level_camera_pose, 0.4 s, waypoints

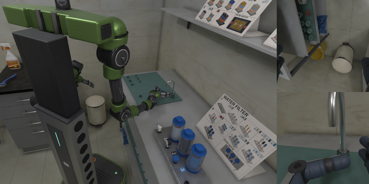R 256 796 1227, 78 0 62, 62 0 -78, 25, tips 0 27 116, 12 69 147, -12 69 147. L -420 778 1185, 34 90 27, -92 37 -7, 126, tips 0 75 145, 12 -74 147, -12 -74 147. Base. Camera 883, 2 56 83, 100 -4 0
R564699557578500562562500422025t500500500i500500500m500500500 L395695546534590527408537493126t500500500i500500500m500500500 B500500500

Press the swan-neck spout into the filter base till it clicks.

R580702567577500564564500423026i500499500
